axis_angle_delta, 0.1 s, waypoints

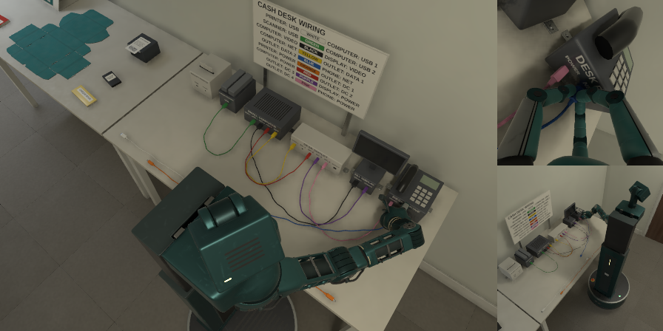R 292 632 55, 4 79 -61, 88 26 40, 8, tips 0 -17 151, 2 1 143, -15 9 151. Base. Camera 221 -151 1292, -35 40 -85, 78 63 -3

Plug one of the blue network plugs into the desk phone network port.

position: -0.1 -3.3 1.7; rotation: -0.93 -0.23 -0.30 0.3; gripper: 0.7; thumb: 0.0 0.1 0.0; index: -0.1 -0.1 0.0; middle: 0.2 -0.1 0.0
base: 0.0 0.0 0.0
